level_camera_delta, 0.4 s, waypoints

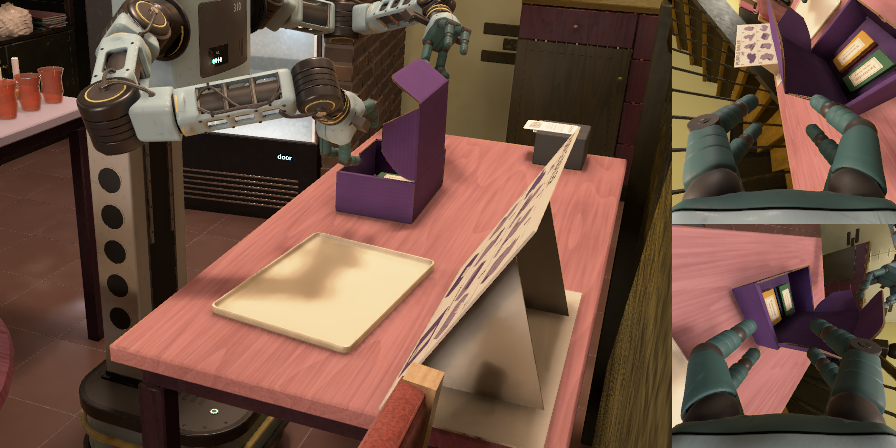R 47 410 1357, 30 57 77, 41 -80 43, 55, tips 18 -36 131, 19 35 131, -19 35 131, -19 -37 131. L 236 335 1668, 2 38 -92, -41 85 34, 53, tips 19 35 132, 19 -34 131, -19 -34 131, -19 34 131. Base. Camera 1366, 1 39 92, 100 -3 0

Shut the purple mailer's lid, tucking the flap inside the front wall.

R582458475525514508500t500501500i500500500m500500500r500501500 L522531498503539499502t500501500i500498500m500498500r500502500 B500500500
